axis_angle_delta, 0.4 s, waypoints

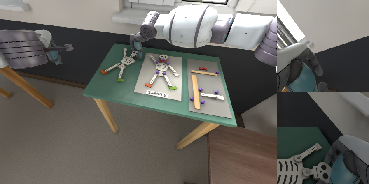R 903 30 7, 0 3 -100, 90 45 1, 30, tips 24 24 137, 24 93 140, 9 56 79. L 688 381 149, 36 22 -91, -79 -45 -42, 8, tips 25 -38 133, 26 -79 136, 9 -54 93. Base. Camera 252 1 475, 59 1 -81, 2 -100 0

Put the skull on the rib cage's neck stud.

right position: -0.2 -0.8 2.7; rotation: 0.13 -0.81 0.57 2.2; gripper: 3.1; thumb: 0.0 0.0 0.0; index: -0.1 0.0 0.1; middle: -0.1 -0.1 1.3
left gripper: 0.9; thumb: 0.0 0.0 0.0; middle: 0.0 0.0 0.0
